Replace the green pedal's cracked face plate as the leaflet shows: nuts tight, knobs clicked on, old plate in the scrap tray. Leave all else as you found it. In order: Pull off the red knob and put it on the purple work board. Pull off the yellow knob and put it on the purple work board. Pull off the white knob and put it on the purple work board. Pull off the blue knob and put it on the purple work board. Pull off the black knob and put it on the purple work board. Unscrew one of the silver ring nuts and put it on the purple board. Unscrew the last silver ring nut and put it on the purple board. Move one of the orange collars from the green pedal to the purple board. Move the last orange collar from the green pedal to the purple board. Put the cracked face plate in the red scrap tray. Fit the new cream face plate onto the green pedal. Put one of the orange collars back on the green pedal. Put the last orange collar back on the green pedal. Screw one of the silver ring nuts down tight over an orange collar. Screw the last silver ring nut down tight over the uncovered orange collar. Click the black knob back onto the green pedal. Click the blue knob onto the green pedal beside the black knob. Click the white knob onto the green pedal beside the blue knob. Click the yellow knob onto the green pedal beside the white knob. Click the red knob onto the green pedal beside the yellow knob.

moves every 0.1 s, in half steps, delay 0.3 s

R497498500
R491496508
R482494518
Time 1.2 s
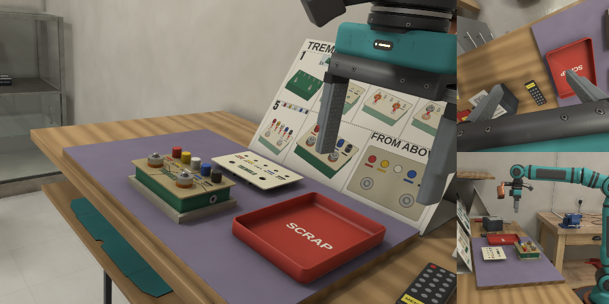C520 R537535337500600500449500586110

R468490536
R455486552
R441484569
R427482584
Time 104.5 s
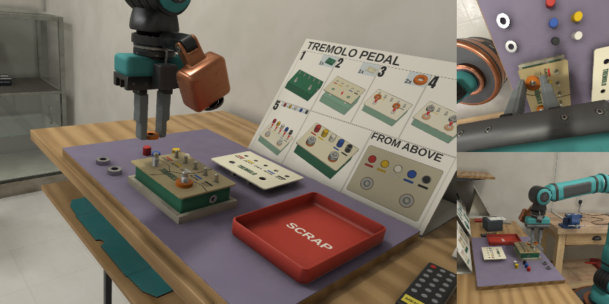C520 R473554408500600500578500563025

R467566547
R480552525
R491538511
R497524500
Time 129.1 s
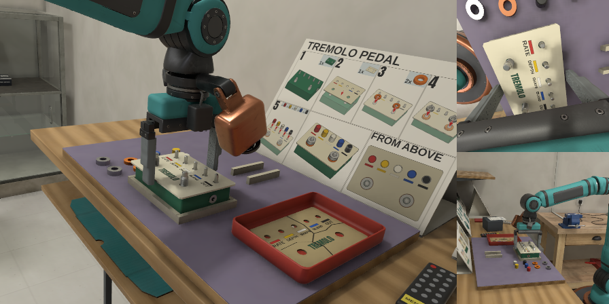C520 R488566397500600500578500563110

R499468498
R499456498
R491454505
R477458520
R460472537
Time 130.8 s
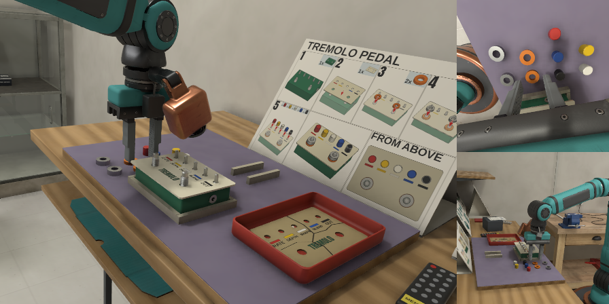C520 R468570418500600500578500563036

hold
R497502497
R497508497
R497512497
R499512498
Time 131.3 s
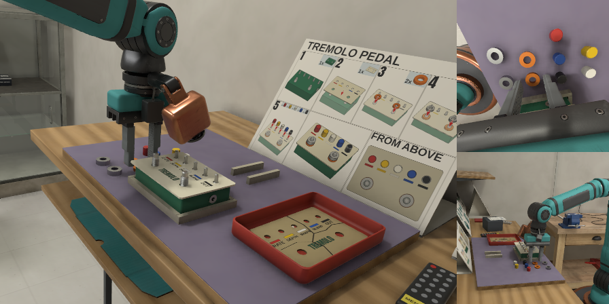C520 R468571418500600500578500563036

R499510498
R500508497
R500504497
hold
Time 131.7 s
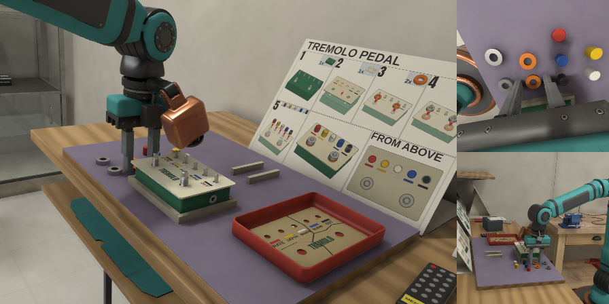C520 R468574418500600500578500563036

hold
R499498498500500500464
hold
hold
hold
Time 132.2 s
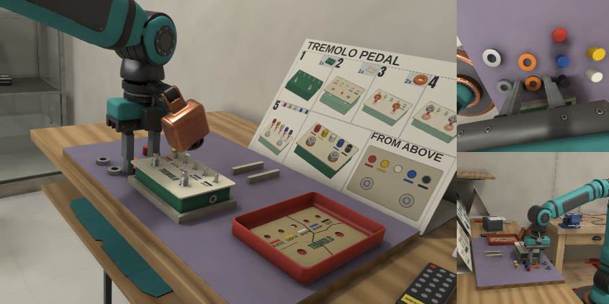C520 R468575418500600500578500563036

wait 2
R500486497
R500472497
R503454492
R510442484
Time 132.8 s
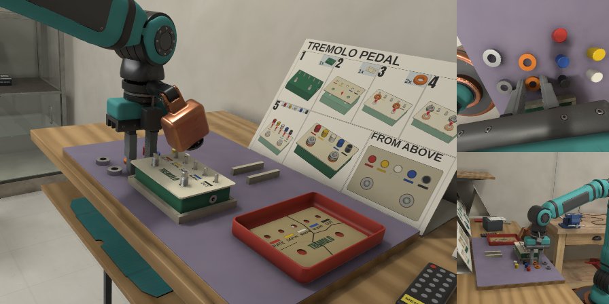C520 R468575418500600500578500563025

R522434465
R537432445
R547438425
R554448416
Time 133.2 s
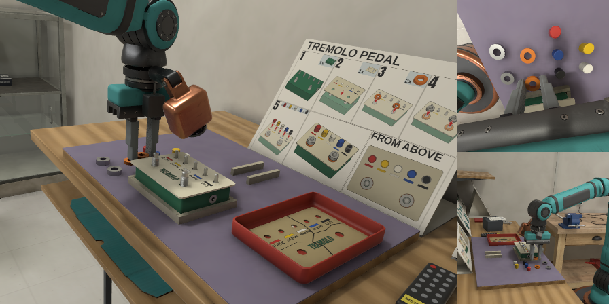C520 R469567417500600500578500563025

R559460409
R561470408
R559482412
R554492419
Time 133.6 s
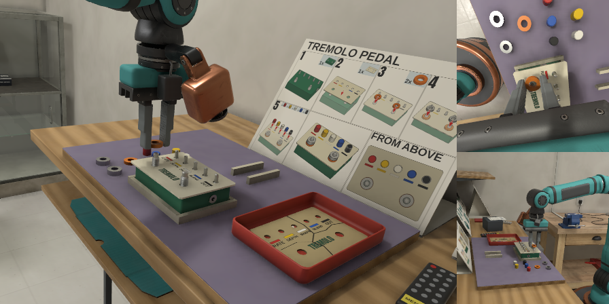C520 R477557405500600500578500563025

R543504434
R532514451
R518518472
R507516486
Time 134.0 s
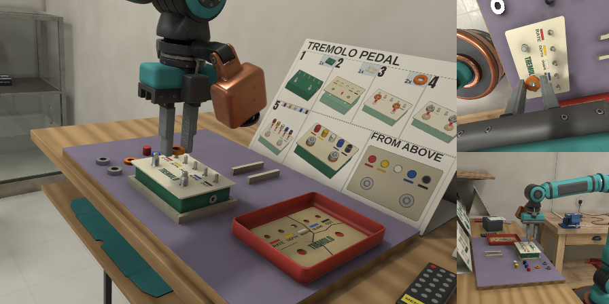C520 R487555390500600500578500563025

hold
R499502498
hold
hold
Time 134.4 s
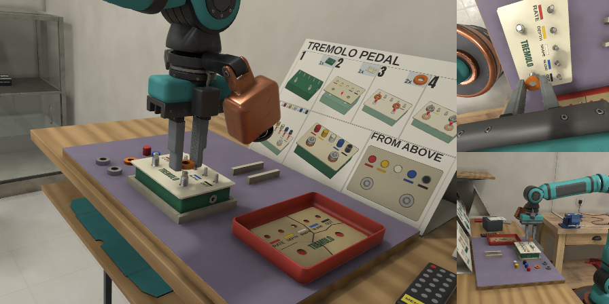C520 R490558385500600500578500563025

hold
R497504500
R497510500
R499520498
R499526498
R499526498
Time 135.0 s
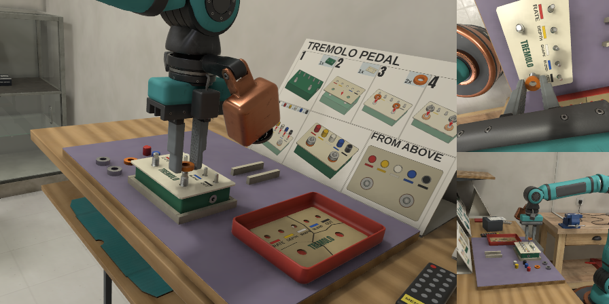C520 R490559385500600500578500563025

R499522498
R499516498
R499510498
hold
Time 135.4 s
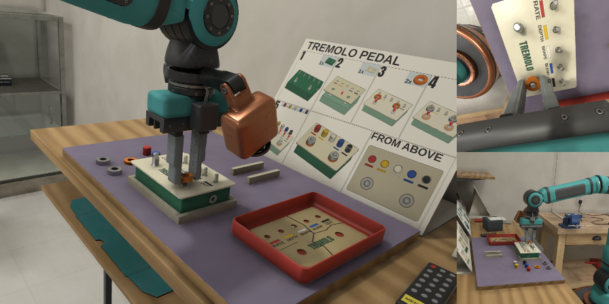C520 R490563385500600500578500563025

hold
R499502498500500500512
hold
hold
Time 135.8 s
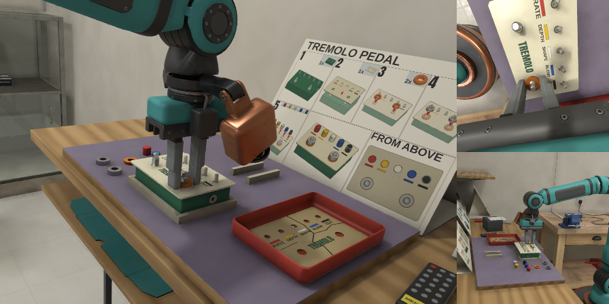C520 R490565385500600500578500563025

hold
R499500498
R499488498
R496474501
R485464516
R470462536
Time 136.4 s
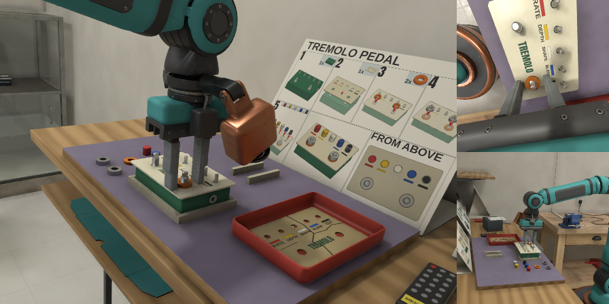C520 R490565385500600500578500563037

R453476565
R438490585
R430502597
R427510600
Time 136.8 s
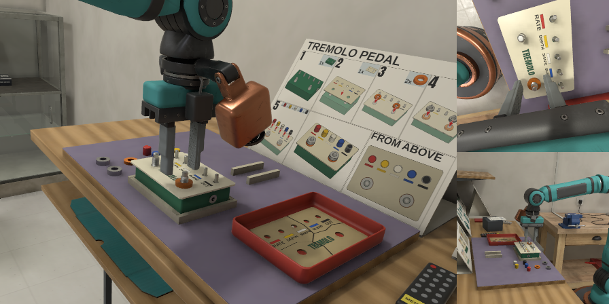C520 R487559389500600500578500563037

R427518600
R428526597
R432530590
R439534579
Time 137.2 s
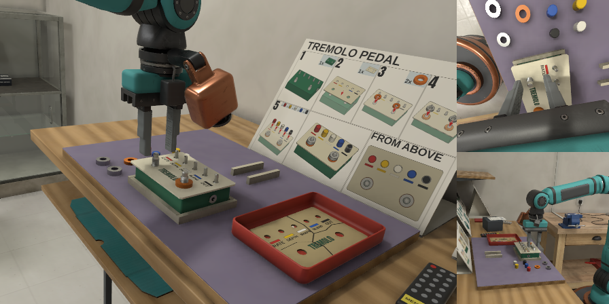C520 R476560406501600499578500563037

R454538560
R468538543
R483530523
R492520509
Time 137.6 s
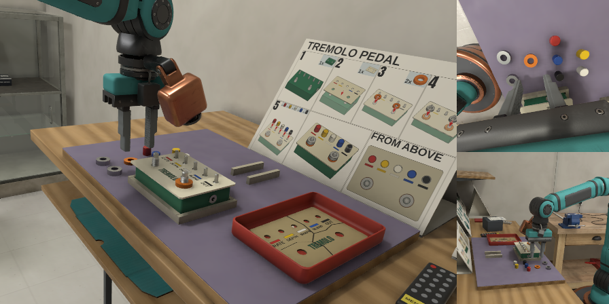C520 R465566421500600499578500563037

R497508500
hold
hold
hold
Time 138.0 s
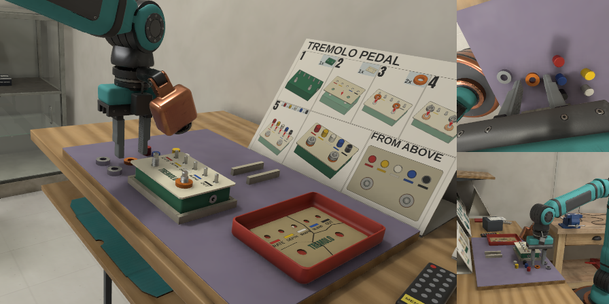C520 R462571426500600500578500563037

R500502497
R499506496
R499510496
R500512497
R500510497
R500508497
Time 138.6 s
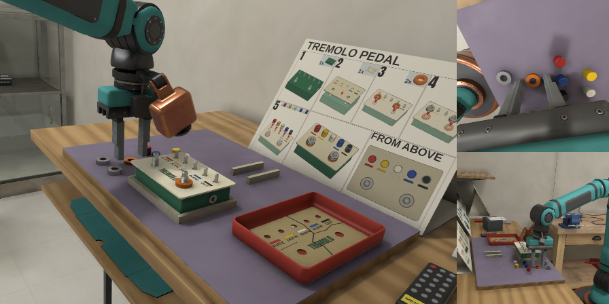C520 R462572426500600500578500563037

hold
R499500498
hold
R499498498500498500463
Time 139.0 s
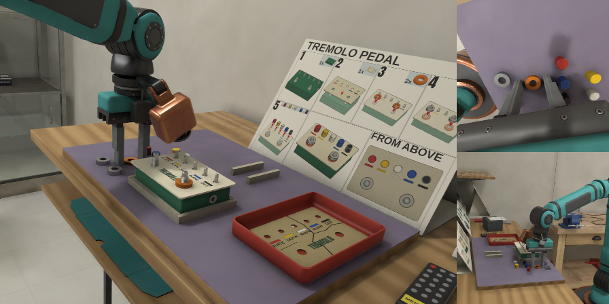C520 R462574426500600500578500563037

hold
hold
hold
hold
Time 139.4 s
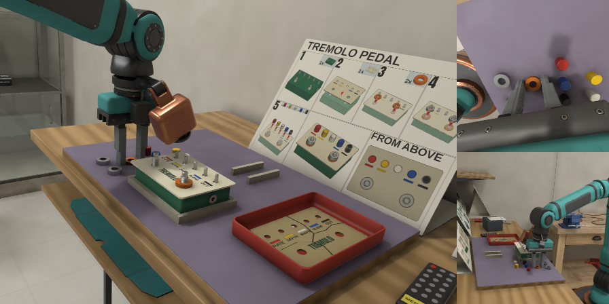C520 R462575426500600500577500564025

hold
R500486497
R500472494
R510456481
R520446465
R537438439
R548436421
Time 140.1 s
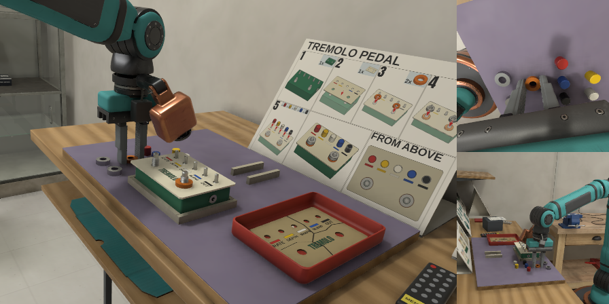C520 R462573425500600500577500564025

R553438412
R553446412
R545466424
R536484440
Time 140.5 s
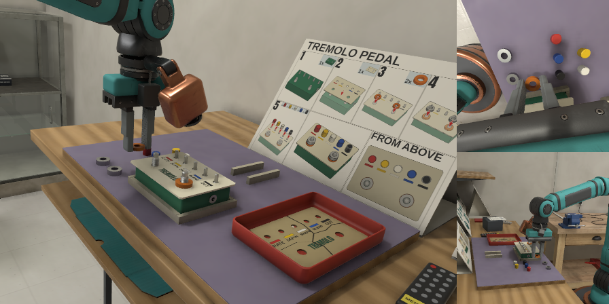C520 R467564417500600500577500564025

R521500463
R510506481
R502506493
hold
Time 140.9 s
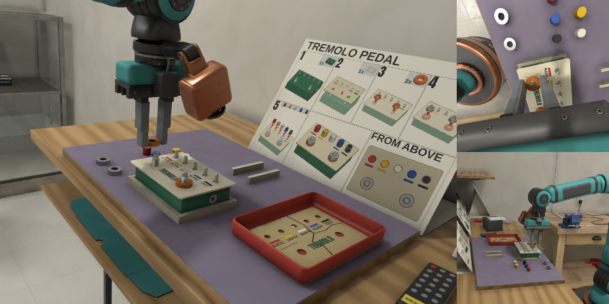C520 R475557404500600500577500564025

hold
hold
R499502498
R499510498
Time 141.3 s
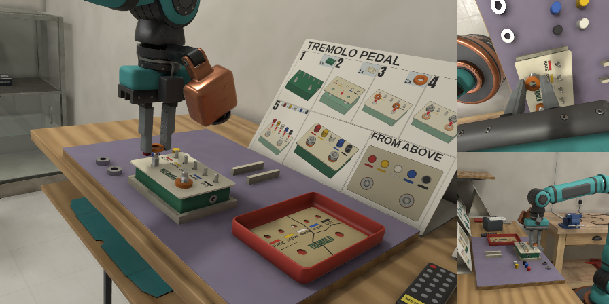C520 R477558402500600500577500564025

R499518498
R499524498
R499524498
R499522498
R499516498
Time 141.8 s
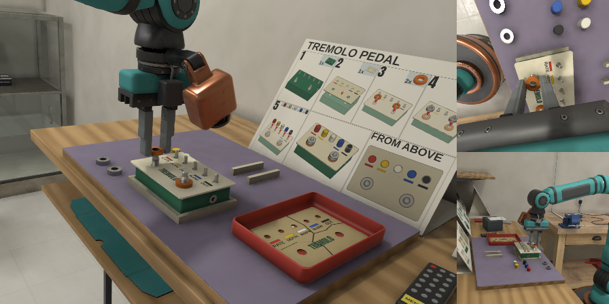C520 R477560402500600500577500564025

R499512498
hold
hold
R499500498500502500512
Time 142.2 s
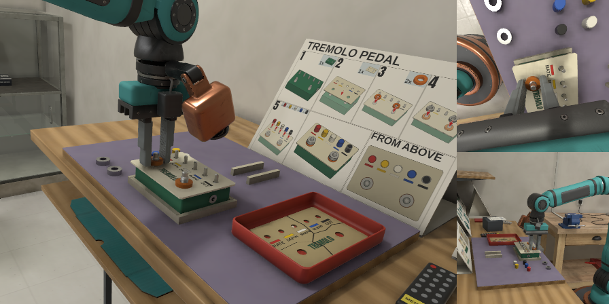C520 R477564402500600500577500564025

hold
hold
hold
hold
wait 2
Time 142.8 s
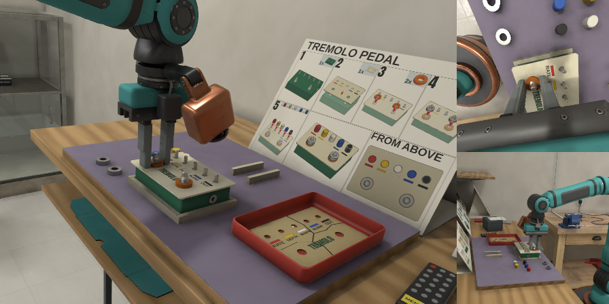C520 R477565402500600500578500563025

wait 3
R500488497
R497474500500496500500
R488466505500478500500
R474470512500454500500
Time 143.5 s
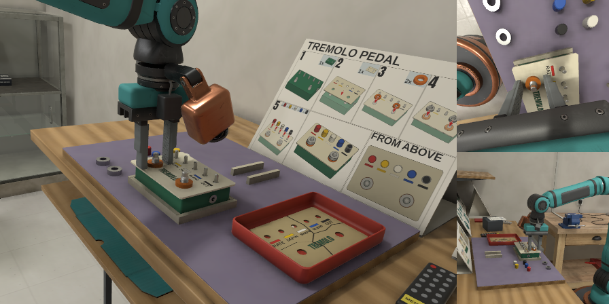C520 R477565402500600500578500563037

R455480521500420500500
R441490530500394500500
R432504535500378500500
R429518534501372502500
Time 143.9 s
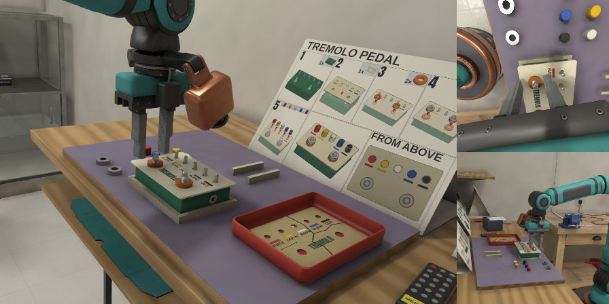C520 R474560403500600500566500575037

R438532529501370502500
R453540522501374502500
R469540513501392502500
R484536506501416502500
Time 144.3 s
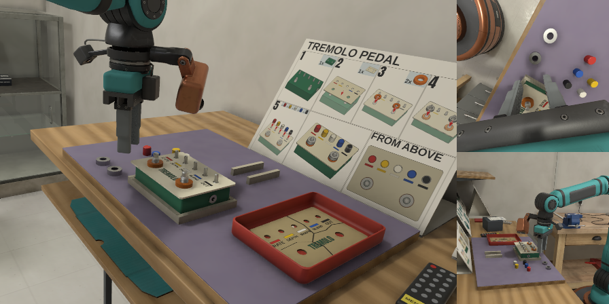C520 R463562409500600499499501600037

R493528501503450500500
R497518500
hold
R500502497500500500500
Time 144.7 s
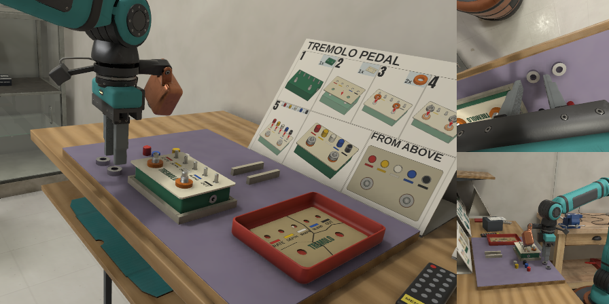C520 R458569412500600499441501581037

R500500497
hold
hold
hold
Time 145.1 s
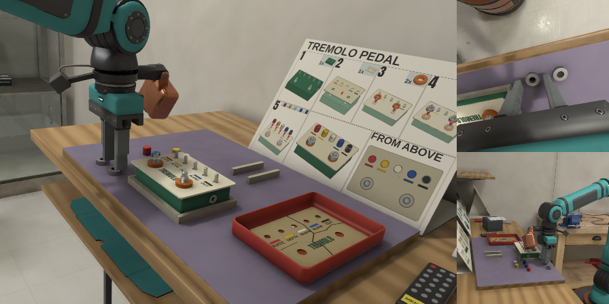C520 R458571412500600500437500577037

R497502497
R499506496
R499512496
R500514497
R499512498
R499508498
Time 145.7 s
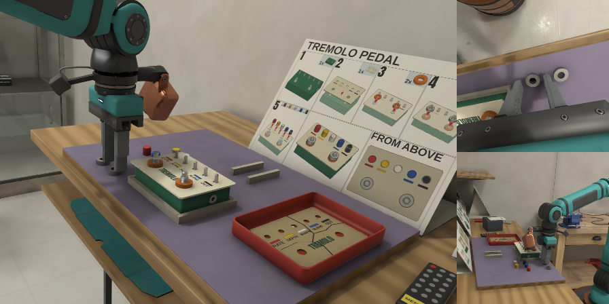C520 R458571412500600500437500578037

R499504498
hold
hold
R500498497500500500463
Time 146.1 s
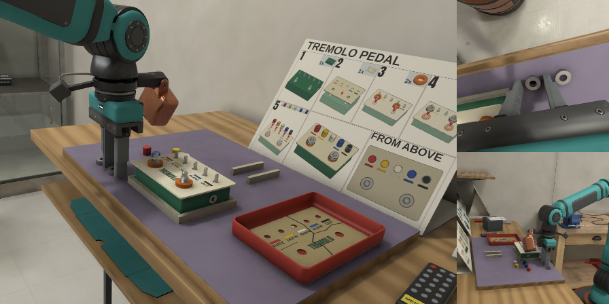C520 R458574412500600500437500578037

hold
hold
R499498498
hold
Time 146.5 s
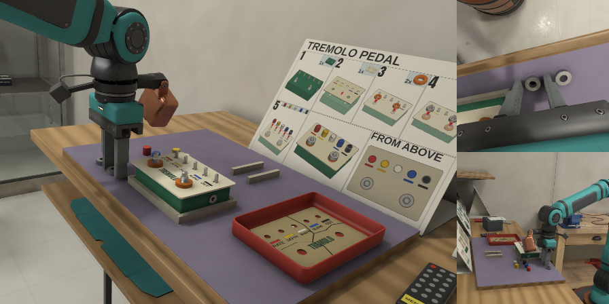C520 R458574412500600500437500578031

hold
R499486498
R500474497500496500500
R502462496500478500500
R506456492500454500500
R515450484500422500500
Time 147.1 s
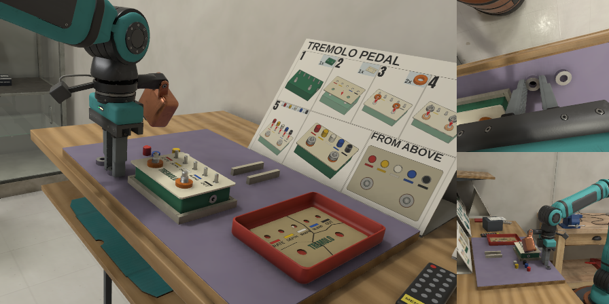C520 R458574412500600500437500578022

R526446475500398500500
R539446466500384500500
R550450457500380500500
R556456452500378500500
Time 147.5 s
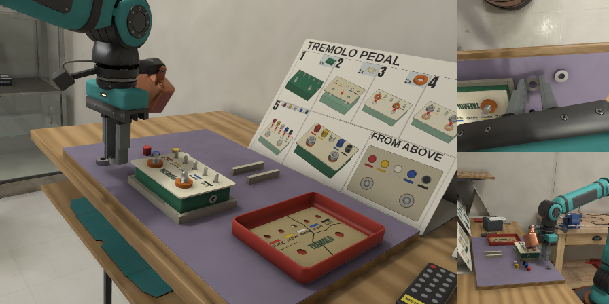C520 R459567411500600500420500560022

R561462448500378500500
R562468446500380500500
R562476446499384498500
R562480446499384498500
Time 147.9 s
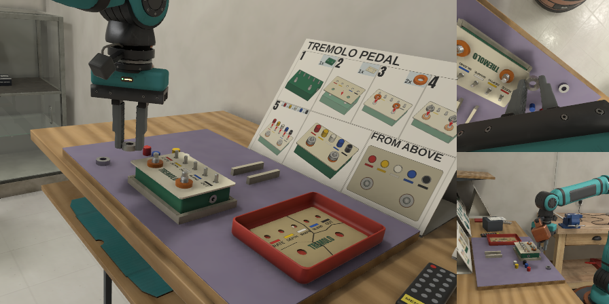C520 R467559405500600500400500493022

R562486446499384498500
R559490449499384498500
R553498454499382498500
R544504462499388498500
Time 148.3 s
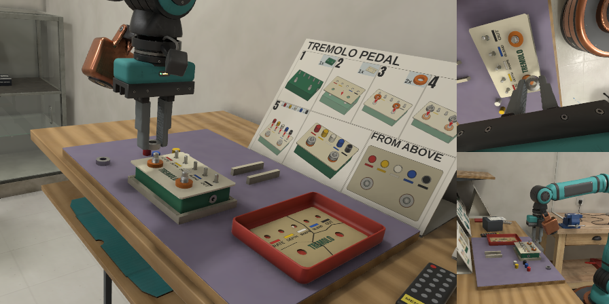C520 R477555396500600501429501430022

R533512471499404498500
R521516482499430498500
R512516490499460498500
R503512495
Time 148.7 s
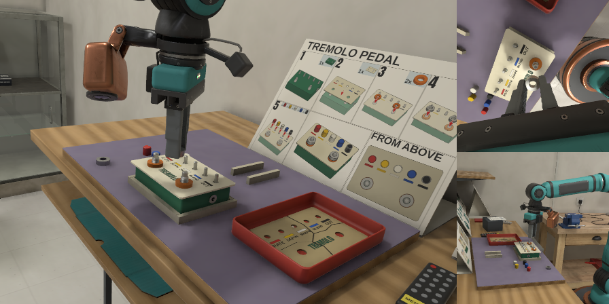C520 R487554388500600501491501400022

hold
R499502498
hold
hold
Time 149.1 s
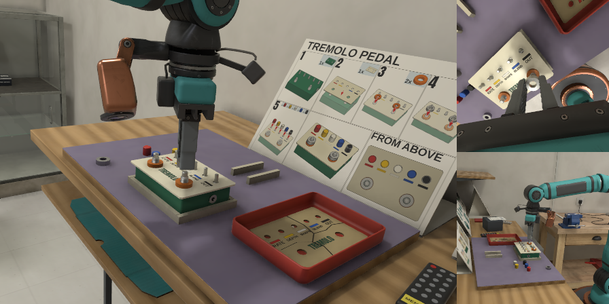C520 R490557385500600500523500403022

hold
R499504498
R499512498
R499522498
R500524500
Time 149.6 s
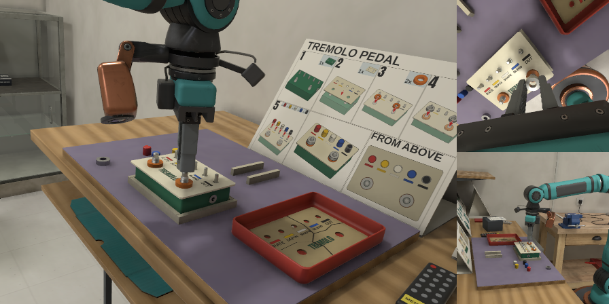C520 R490557385500600500523500403022

R499520498
R499512498
hold
R499502498
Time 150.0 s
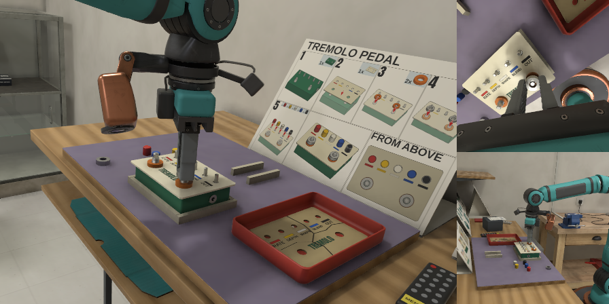C520 R490561385500600500523500403022

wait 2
R499502498500544500500
R499502498500588500500
R499502498500620500500
R499502498500628500500
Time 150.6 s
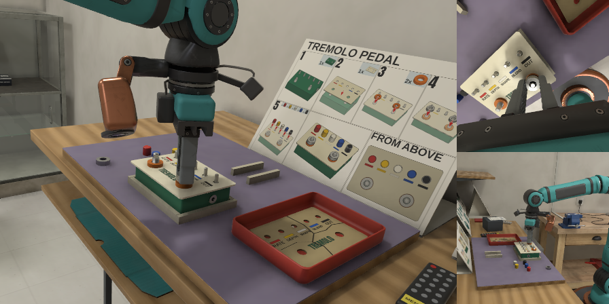C520 R490562385500600500522500402022

R499502498500632500500
R499502498500632500500
R499502498500632500500
R499502498500632500500
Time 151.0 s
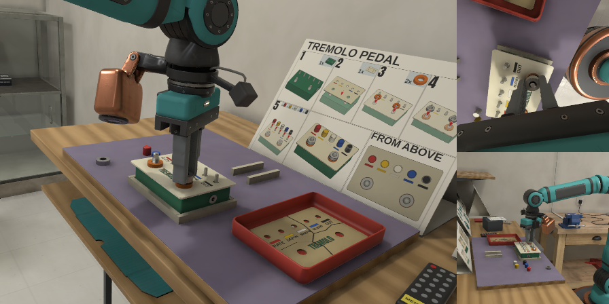C520 R490562385500600500455500411022

R499502498500632500500
R499502498500634500500
R499502498502634499500
R499502498502632499500
